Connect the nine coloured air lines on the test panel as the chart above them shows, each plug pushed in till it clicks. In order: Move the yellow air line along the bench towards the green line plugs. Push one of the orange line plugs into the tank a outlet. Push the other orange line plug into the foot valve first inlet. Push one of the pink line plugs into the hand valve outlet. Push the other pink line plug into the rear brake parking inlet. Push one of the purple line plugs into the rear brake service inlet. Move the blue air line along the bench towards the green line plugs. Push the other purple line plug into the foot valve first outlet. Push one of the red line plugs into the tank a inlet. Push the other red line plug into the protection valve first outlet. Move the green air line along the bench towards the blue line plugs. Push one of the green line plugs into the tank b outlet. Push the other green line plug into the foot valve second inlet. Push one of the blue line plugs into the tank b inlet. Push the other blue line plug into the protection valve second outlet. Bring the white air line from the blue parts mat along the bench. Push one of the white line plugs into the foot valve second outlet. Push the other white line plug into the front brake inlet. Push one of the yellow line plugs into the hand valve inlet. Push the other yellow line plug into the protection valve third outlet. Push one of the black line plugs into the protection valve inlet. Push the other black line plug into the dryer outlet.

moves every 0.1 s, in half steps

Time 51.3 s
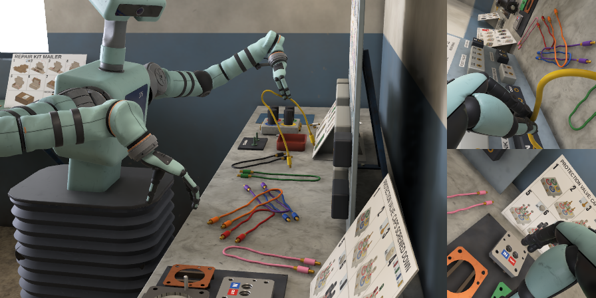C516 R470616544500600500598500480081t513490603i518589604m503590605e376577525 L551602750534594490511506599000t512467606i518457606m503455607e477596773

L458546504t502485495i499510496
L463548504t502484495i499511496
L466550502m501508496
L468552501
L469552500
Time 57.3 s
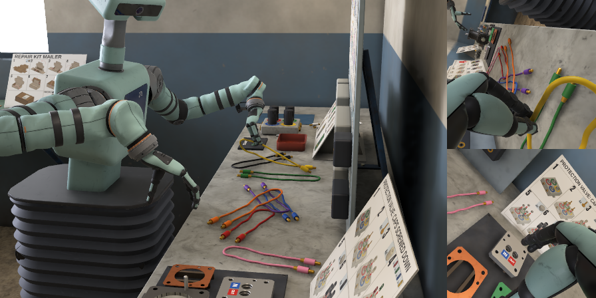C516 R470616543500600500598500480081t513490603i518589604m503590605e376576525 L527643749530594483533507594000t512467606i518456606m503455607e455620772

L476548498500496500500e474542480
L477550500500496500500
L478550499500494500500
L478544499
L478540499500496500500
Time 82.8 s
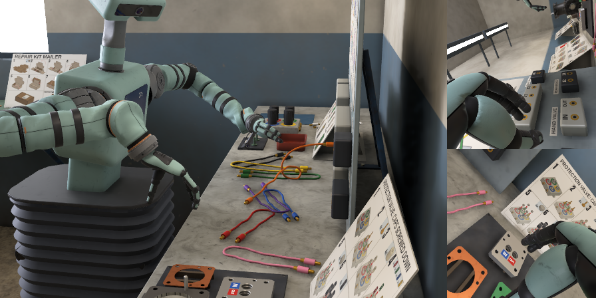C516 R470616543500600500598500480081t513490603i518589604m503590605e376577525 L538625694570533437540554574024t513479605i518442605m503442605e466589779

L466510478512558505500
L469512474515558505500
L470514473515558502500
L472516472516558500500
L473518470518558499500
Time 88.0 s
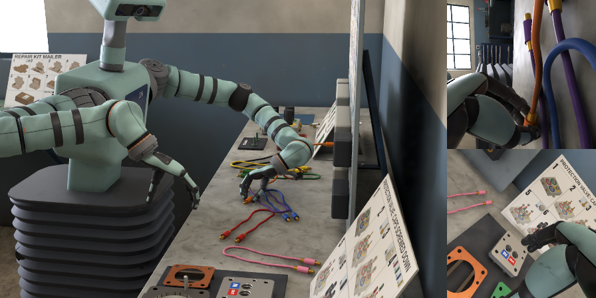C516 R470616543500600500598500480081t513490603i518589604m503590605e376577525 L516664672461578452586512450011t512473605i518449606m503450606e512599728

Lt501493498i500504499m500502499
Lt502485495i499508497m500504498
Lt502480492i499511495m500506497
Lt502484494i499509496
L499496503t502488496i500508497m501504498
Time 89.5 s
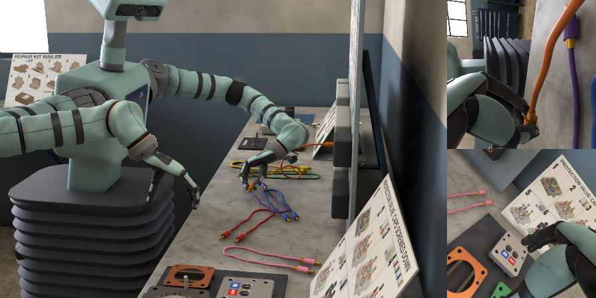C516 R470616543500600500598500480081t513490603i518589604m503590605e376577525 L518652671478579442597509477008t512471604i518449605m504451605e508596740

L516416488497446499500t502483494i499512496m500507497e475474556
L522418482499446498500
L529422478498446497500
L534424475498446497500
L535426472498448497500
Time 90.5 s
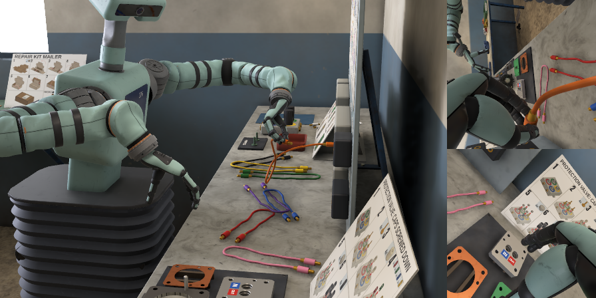C516 R470616543500600500598500480081t513490603i518589604m503590605e376577525 L541614657542579454571503571008t512472604i517450605m503451605e502582753

L550438466500446496500
L552440467501446497500
L556444469502448496500
L555454472502450496500
L551464477501456497500
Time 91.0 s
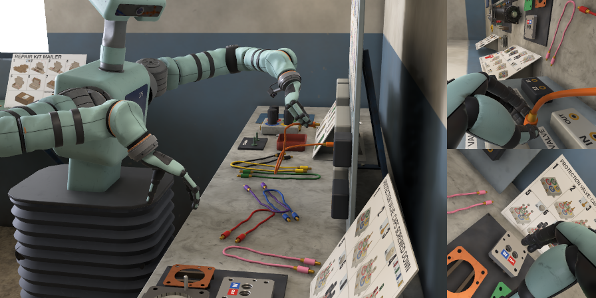C516 R470616543500600500598500480081t513490603i518589604m503590605e376577525 L555601649558578478534501594008t512472604i517450605m503451605e507570745

L539478484501470497500
L524490493501484497500
L512494500
Lt501485495i500508497m500505498
Lt501487495i500507497m500504498
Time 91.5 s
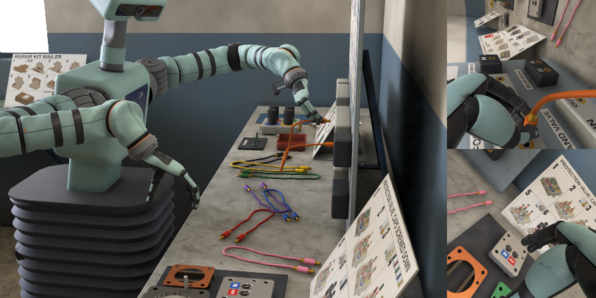C516 R470616543500600500598500480081t513490603i518589604m503590605e376577525 L561598647562578487520500598009t511472604i517450605m503451605e509567741

hold
hold
Lt502487496
hold
hold
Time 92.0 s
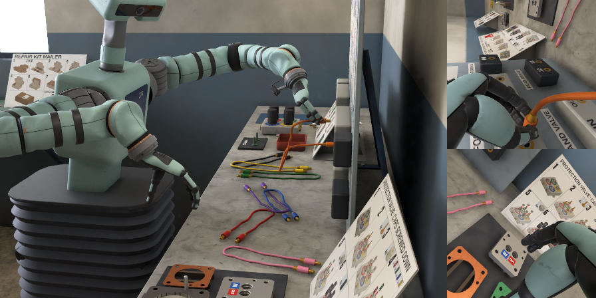C516 R470616543500600500598500480081t513490603i518589604m503590605e376577525 L561598647562577487520500598009t511472604i518450605m503451605e509567741

hold
hold
hold
hold
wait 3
L503498498502488503500
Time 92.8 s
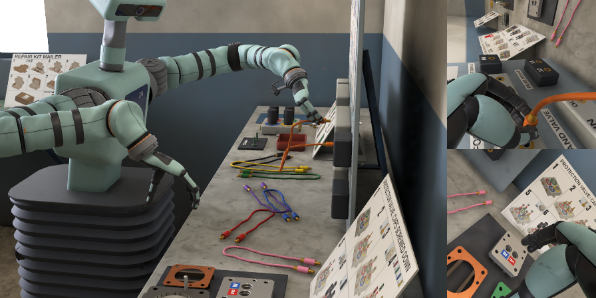C516 R470616543500600500598500480081t513490603i518589604m503590605e376577525 L562598647562578488519500598009t511472604i518450605m503451605e509567741

L511498496503480505500
L511496496500486504500
L508496498499494503500t503487496i500506498
L507496500
L507496500
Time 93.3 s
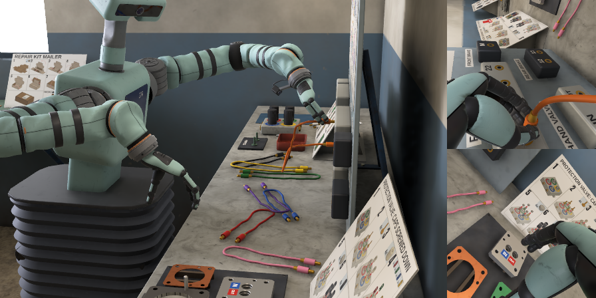C516 R470616543500600500598500480081t513490603i518589604m503590605e376577525 L565599646560580494510500600009t512472604i518450605m503451605e510566737

Lm501503499
L501498502
hold
Lt501485495i499507498m500504499
Lt501484494i499508497
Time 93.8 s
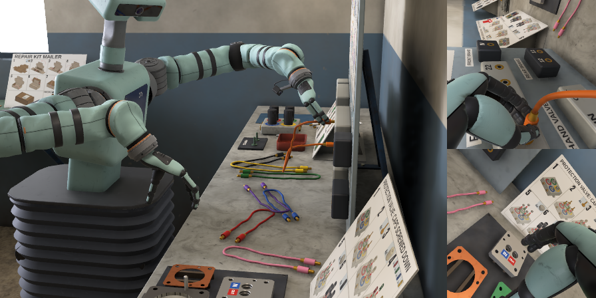C516 R470616543500600500598500480081t513490603i518589604m503590605e376577525 L565599646560580494510500600009t512472604i518450605m504451605e511567737

Lt502478491i499512495m500507497
L503496501t504468483i499520490m500511494
L507496500t505465480i498523489m501513494
L510498501t506464479i499523488
L513500502t506465480m501513494
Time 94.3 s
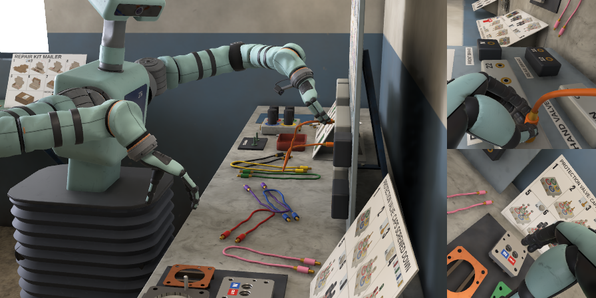C516 R469616543500600500598500480081t513490603i518589604m503590605e376577525 L566598646560580494510500600007t512470604i518450605m505450605e511567736

L513500502m500514493
L513500502
L514502503
L514502503
L515502505
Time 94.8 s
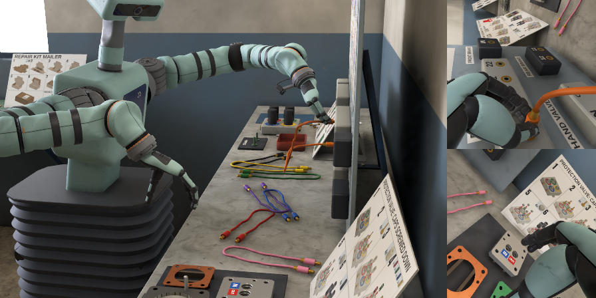C516 R469616543500600500598500480081t513490603i518589604m503590605e376577525 L567598646560580494510500599007t513470604i518450605m507450605e511567735

L515502505
L515502505
L515504505m497516492
L510502506
hold
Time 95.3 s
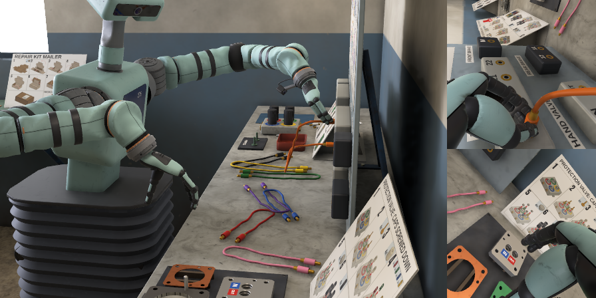C516 R469616543500600500598500480081t513490603i518589604m503590605e376577525 L568598646560580494510500599007t512470604i518450605m505450606e511567735

hold
hold
L508502505
L502500503
L498500501
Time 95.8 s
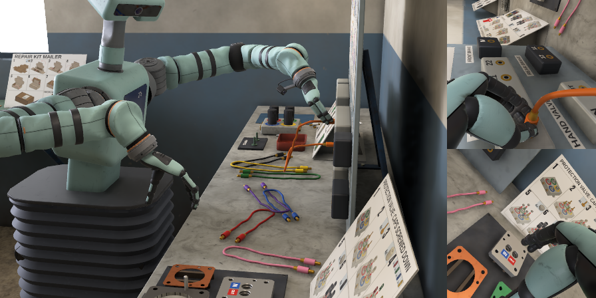C516 R470616543500600500598500480081t513490603i518589604m503590605e376577525 L568598646560580494510500599007t512470604i518450605m505450606e511567735

L494500501
hold
L496498500
hold
hold
Lt506473487i499518492m500512494
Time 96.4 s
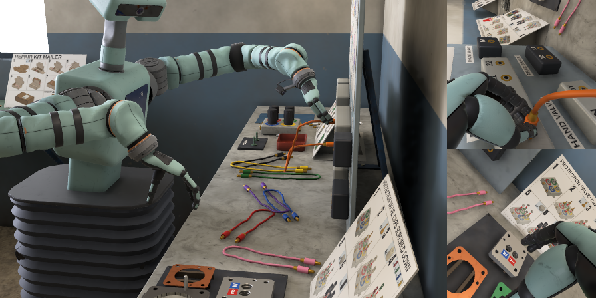C516 R470616543500600500598500480081t513490603i518589604m503590605e376577525 L568598646560580494510500600007t511470604i518451605m505450606e511567736

Lt502490497i500506498m500504498
Lt500501500i501500500m500499500
Lt500501500i503499500m500498500
Lt500501499i501498500m500497500
Lt501501499i500498500m500497500
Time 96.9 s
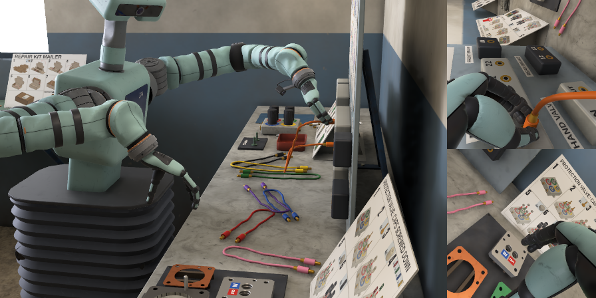C516 R470616543500600500598500480081t513490603i518589604m503590605e376577525 L567599646560580494510500600013t511474604i518448605m505448605e511567735

Lt501505499i500494500m500494500
Lt502508500i500492500m500493500
Li500495500m499494500
Lt501503501i500497500m499497500
L497496502
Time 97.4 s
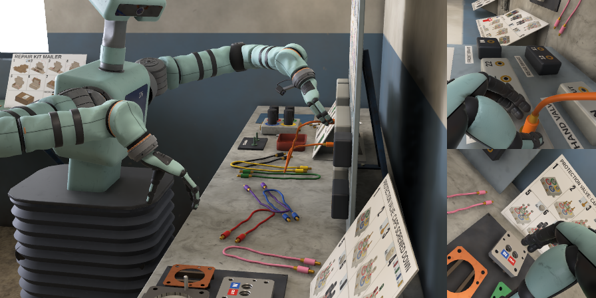C516 R470616543500600500598500480081t513490603i518589604m503590605e376577525 L567598646560580494510500600027t512481604i518441605m504441605e511567735

L490486506500502500500
L479476503
L458472481499506498500
L443478455496510498500
L444504433497510499500
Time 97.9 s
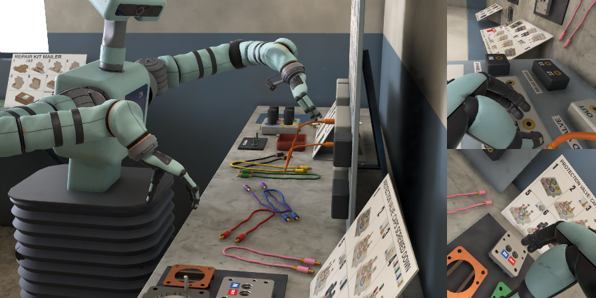C516 R470616543500600500598500480081t513490603i518589604m503590605e376577525 L559594641561579491514501599027t513481604i518441605m504441605e511565735

L456530419497512499500e520512448
L466548415496512500500
L473558419496512500500
L479562422495512499500
L483566424495512499500
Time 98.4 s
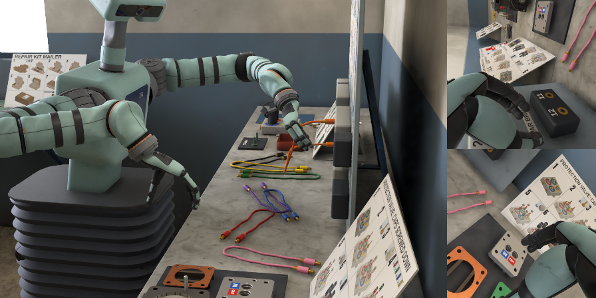C516 R470616543500600500598500480081t513490603i518589604m503590605e376577525 L550609615559578481526504596027t513481604i518441605m504441605e516572719

L484570426495512499500
L487572427495512499500e502550433
L491570426495510499500
L491570426495510499500
L491572426495512499500
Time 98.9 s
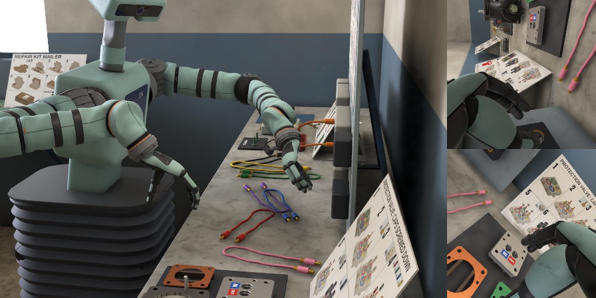C516 R470616543500600500598500480081t513490603i518589604m503590605e376577525 L548628596557577473535507593027t513481604i518441605m504441605e517586700

L491570426496512500500
L493568425496510500500
L493566425495510499500
L492562435495510499500
L493556449496510498500
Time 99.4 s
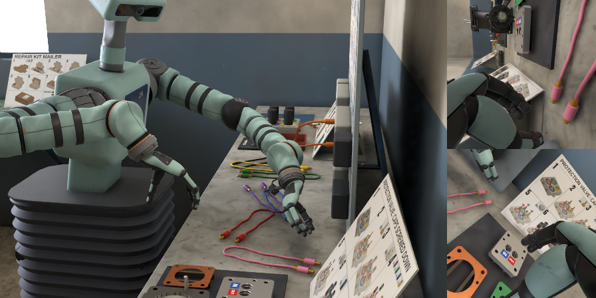C516 R470616543500600500598500480081t513490603i518589604m503590605e376577525 L546647574553577464545511589027t513481604i518441605m504441605e507601676

L496542470496506498500
L497528488497502499500
L499514498
hold
hold
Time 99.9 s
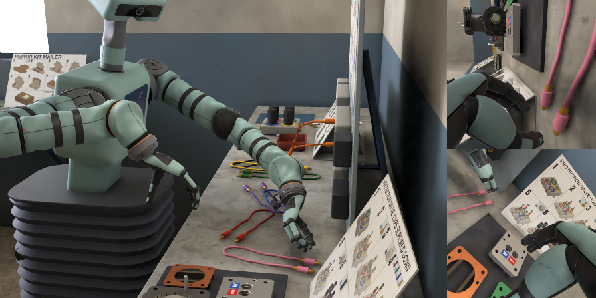C516 R470616543500600500598500480081t513490603i518589604m503590605e376577525 L545654570552576461548512587027t513481604i518441605m504441605e500606668

hold
hold
hold
L497494507
hold
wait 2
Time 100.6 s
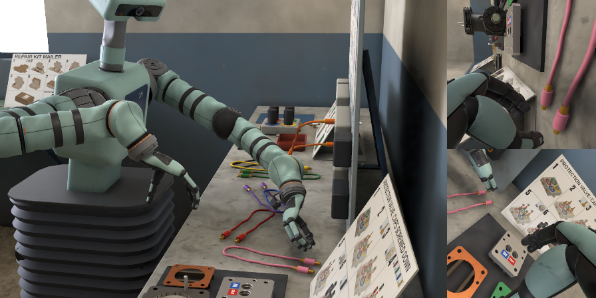C516 R470616543500600500598500480081t513490603i518589604m503590605e376577525 L545654570552576461548512587027t513481604i518441605m504441605e501606668

L493508504e496498493
L494522506501500502500e491502489
L496528505e483506480
L498528504501500502500e477508474
L498522504e479506476
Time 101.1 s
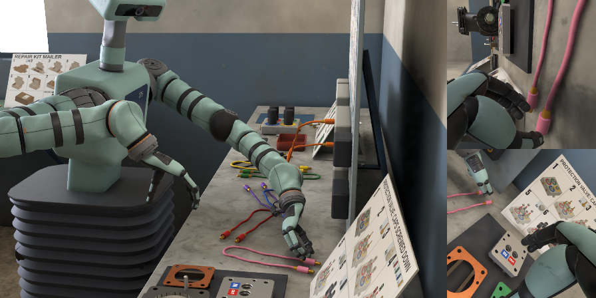C516 R470616543500600500598500480081t513490603i518589604m503590605e376577525 L545660570551577461548512587027t513481604i518441605m504441605e498606665

L496516505
L498508504
L498504504
hold
hold
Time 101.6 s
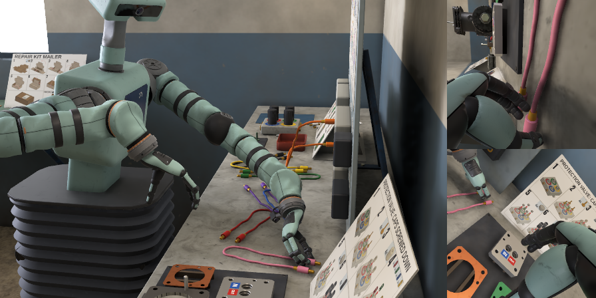C516 R470616543500600500598500480081t513490603i518589604m503590605e376577525 L545664570551577462548512587027t512481604i518441605m504441605e495607662

hold
Lt501494500i500504500m500505500
hold
Li500504500m500505500
Lt501496500i500504500m500506500
Lt501496500i500504500m500505500
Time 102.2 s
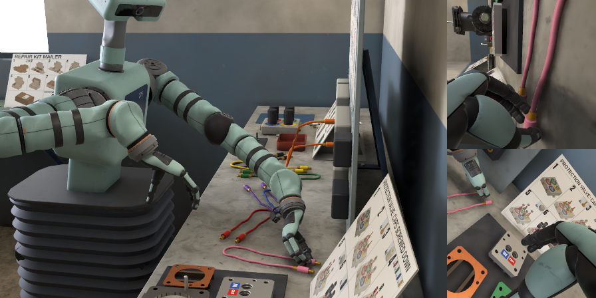C516 R470616543500600500598500480081t513490603i518589604m503590605e376577525 L545664570551577462548512587016t512475604i518446605m504447606e495607662

Lt500496500i500504500m500506500
Lt500496500i500504500m500506500
Lt500501500i500504500m500501499
Lt501495498i500502499m500502498
Lt502487496i499506498m500503498
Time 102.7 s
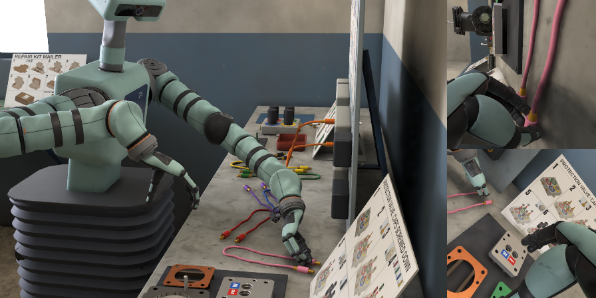C516 R470616543500600500598500480081t513490603i518589604m503590605e376577525 L545664570551577462548512587010t513473604i518449605m504452605e495607662

Lt502480493i499509496m500506498
Lt502481493i499511496m500506498
Lt501488496i500508497m500505498
L498494504
hold
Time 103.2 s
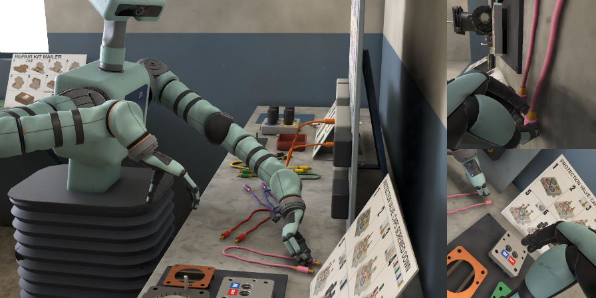C516 R470616543500600500598500480081t513490603i518589604m503590605e376577525 L545664570551577462548512587008t512471604i518449605m503452605e495607662

hold
hold
L495476503
L491458505
L479452508t501487496
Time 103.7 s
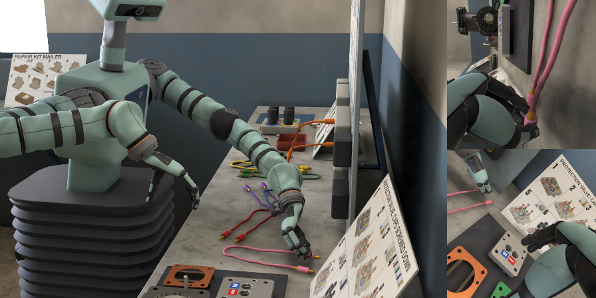C516 R470616543500600500598500480081t513490603i518589604m503590605e376577525 L544660570551577462548511587008t512471604i518449605m503452605e499606666

L468452509t501485495i499510497m501506498
L468464509t502483494i499511496m501506497
L473476509t502482493m501507497e520460514
L479476508502498499500e515452502
L485468509506496499500e511438496
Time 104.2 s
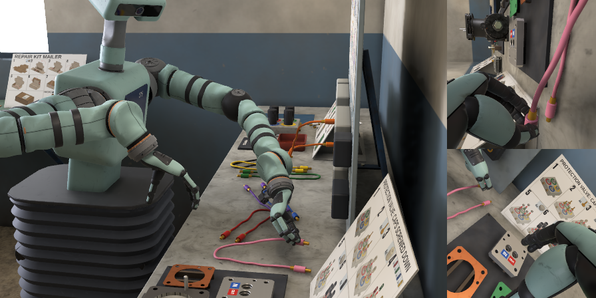C516 R470616543500600500598500480081t513490603i518589604m503590605e376577525 L538651572553577463547510588008t512471604i518449605m504452606e507593673

L487450524513496495500e513400495
L485440546520492490500e516392511
L496448568523490491500e520430542
L507458582523488491500e524464560
L516472590524488490500e522482561
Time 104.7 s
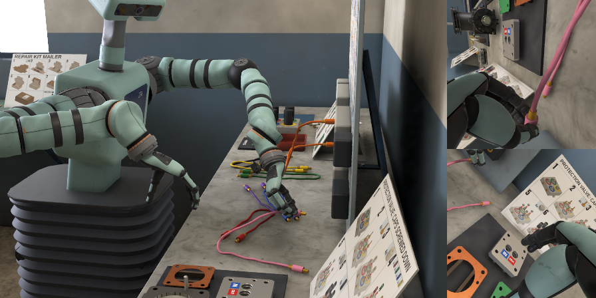C516 R470616543500600500598500480081t513490603i518589604m503590605e376576525 L538639588561577482539490591008t512471604i518449605m504452606e513572681

L524482591526488489500e519492559
L525486590527490491500e511480549
L524488591527490491500
L524488591527488491500
L524488591528488493500
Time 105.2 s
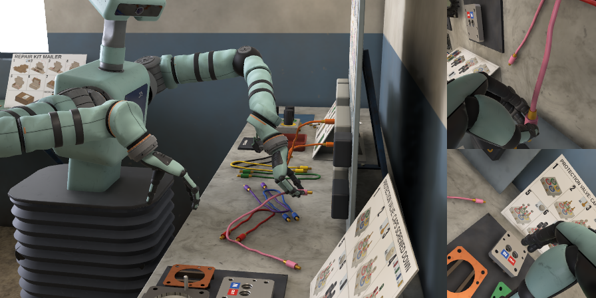C516 R469616543500600500598500480081t513490603i518589604m503590605e376577525 L546636613569572507528464589008t513471604i518449605m504452606e516565695

L525490592528488493500e496460525
L528492590526488494500e494460522
L536494572526488496500
L544494551526490496500
L540496528519492496500
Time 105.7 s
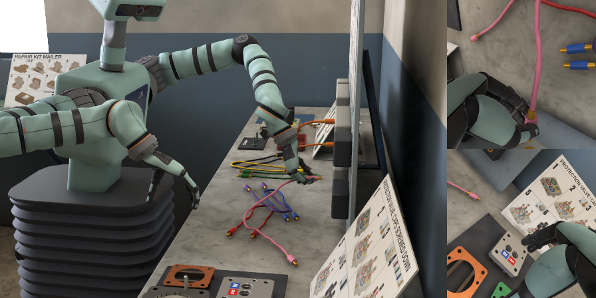C516 R470616543500600500598500480081t513490603i518589604m503590605e376577525 L556635633571564530517443581008t513471604i518449605m504452606e514557700

L526496508
L512496500504498500500t501486495m500506497
L504496502502500499500t500489497i500509497m500505498
hold
hold
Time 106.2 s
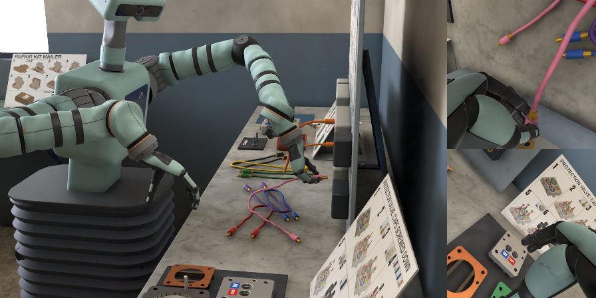C516 R470616543500600500598500480081t513490603i518589604m503590605e376577525 L558635633571563532516441579008t512472604i518449605m504452606e514557698

Lt501488496i499508497
hold
L498498501
L500498500
hold
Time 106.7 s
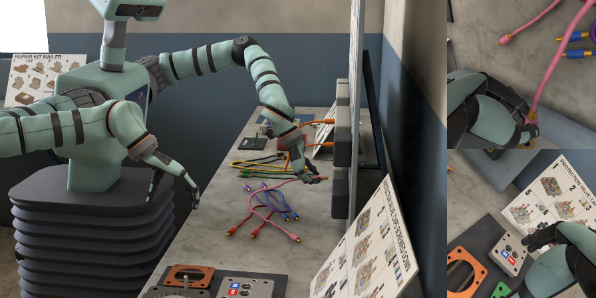C516 R470616543500600500598500480081t513490603i518589604m503590605e376577525 L559635633571563532516441579008t512471604i517449605m504452606e514558698

hold
L497498502
hold
L501496502501502502500
L508496502500506504500
L513498502500508504500
L511498503499504503500
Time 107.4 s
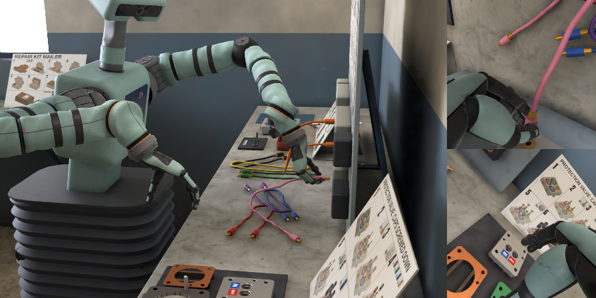C516 R470616543500600500598500480081t513490603i518589604m503590605e376577525 L561635633571564530520441578008t512471604i517449605m504452606e515559698

L507498500
L507496500
L507496500
hold
Lt500487496i500509497
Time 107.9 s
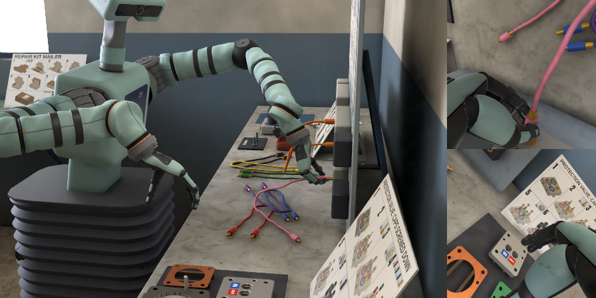C516 R469616543500600500598500480081t513490603i518589604m503590605e376577525 L562635632570565530521441578008t513471604i518449605m504452606e515560698

Lt500486495i500510496m500506497
Lt500484494i499511496
Lt501483493i499512495
L501496502t502475488i499517492m500509495
L504496500t504466481i499523488m500513493
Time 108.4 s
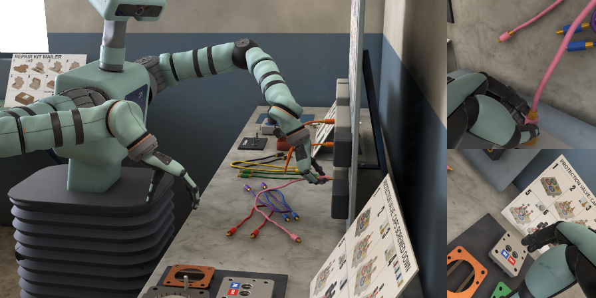C516 R470616543500600500598500480081t513490603i518589604m503590605e376577525 L563635632570565530521441578008t513471604i518449605m504452605e515560698

L507498500t504466481i498523488
L510498501t504466481i497524488m501514493
L513498502i498524487
L513498502m504512494
L514498503
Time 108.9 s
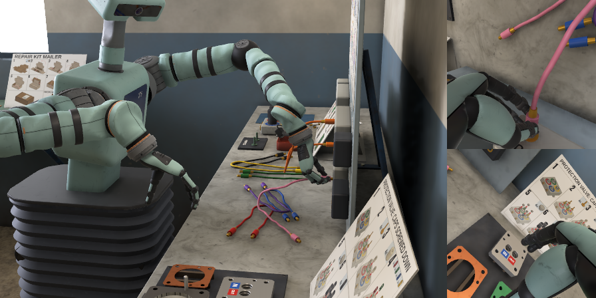C516 R469616543500600500598500480081t513490603i518589604m503590605e376577525 L564635632570565530521441578005t514469604i519449605m501454605e515561697

hold
L513502506
L514500508t500467481i498525487
L515500510
L515500510
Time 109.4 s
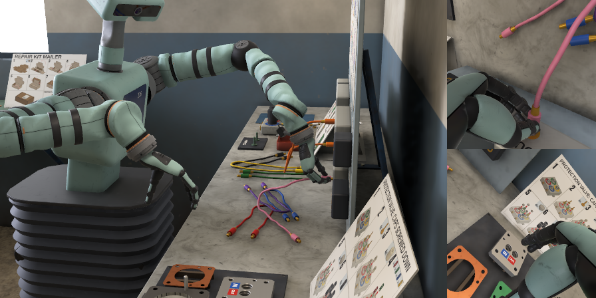C516 R469616543500600500598500480081t513490603i518589604m503590605e376576525 L565634631570565529521442578005t516469604i518449605m503453605e515561697

L515500510
hold
L510500508t500469482m501515492
hold
hold
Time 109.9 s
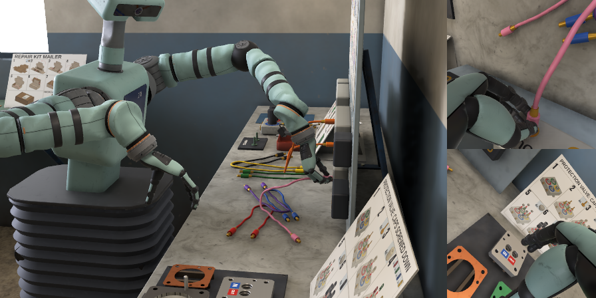C516 R469616543500600500598500480081t513490603i518589604m503590605e376577525 L566634632570565529521442578005t513468603i518449605m501452605e515561697

hold
L506500506
L501502506
L496502505
L491502505t501469483i499526486
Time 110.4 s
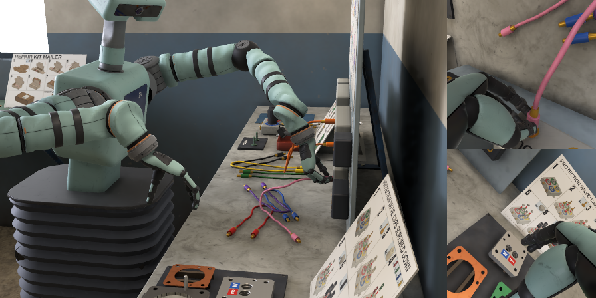C516 R470616543500600500598500480081t513490603i518589604m503590605e376577525 L565634632571564529521442579004t512468603i518449605m500454605e515561697

L491502505
Lt505473485i499527485m502508496
hold
hold
L498504508t508472484i499519491m498508496
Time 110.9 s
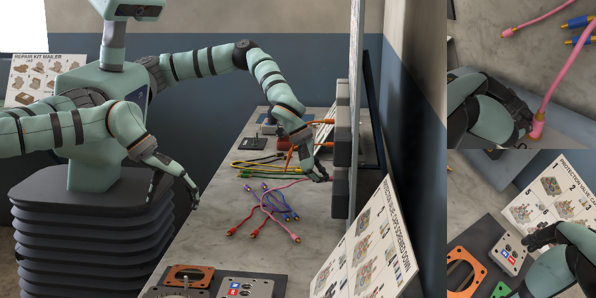C516 R469616543500600500598500480081t513490603i518589604m503590605e376577525 L564634631571564529520442579000t509464602i517456603m506458604e515560697

L499498505500500500500i499517491
Lm499512493
Li499515491
Li498516490m502507496
L500496507
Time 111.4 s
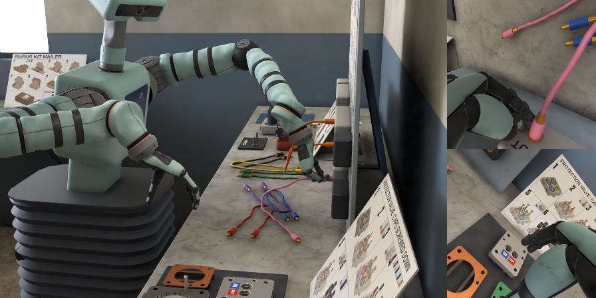C516 R470616543500600500598500480081t513490603i518589604m503590605e376577525 L564634631571564529521442579000t512451597i518458603m504460603e515560697

L498496504500500500500
hold
Lt504485488i499516492
hold
Lt503486487i500515492
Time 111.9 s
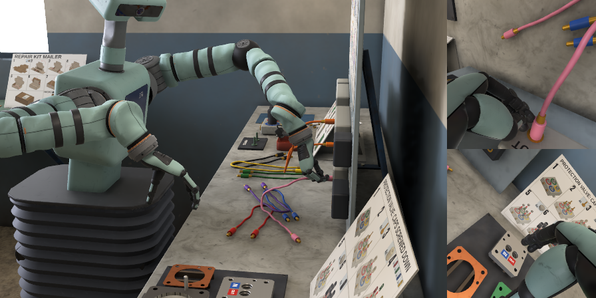C516 R470616543500600500598500480081t513490603i518589604m503590605e376577525 L564634630571565529521442579000t512451597i517458603m504460603e515560697

Lt504484487i501517492m500509496
L500498504t503484486
L499496503t503487488i503514494m500508497
Lt502490490i502512496m499505498
Lt501492492i504507499m498504499
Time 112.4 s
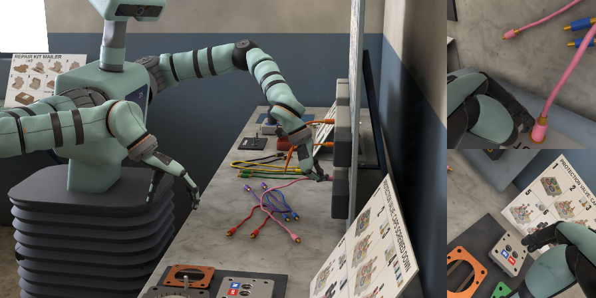C516 R470616543500600500598500480081t513490603i518589604m503590605e376577525 L564634630571565529521442579000t511455597i515464602m504462603e515560696

L500498507t501493493i505502500m498501500
Lt501498497i505500500m500500501
Lt499502500i500499501m500499502
Lt498508504i500495502m500498502
Lt499509503i500493502m500497502
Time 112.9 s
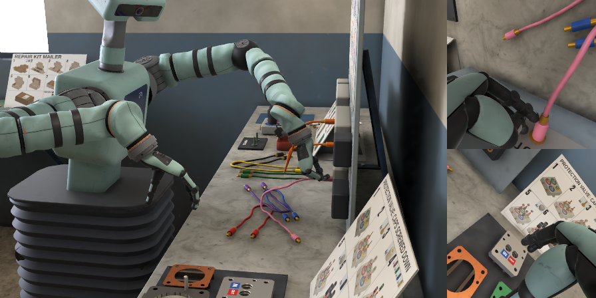C516 R469616543500600500598500480081t513490603i518589604m503590605e376577525 L563634630571565529521442579000t511453593i521461604m502461605e515560696

Lt499511503i501490502m499495502
Lt498517504i502487503m499488503
Lt498521504i500485503m499483503
Lt500517504i499487502m500486501
Lt501512503i498492500m501489499
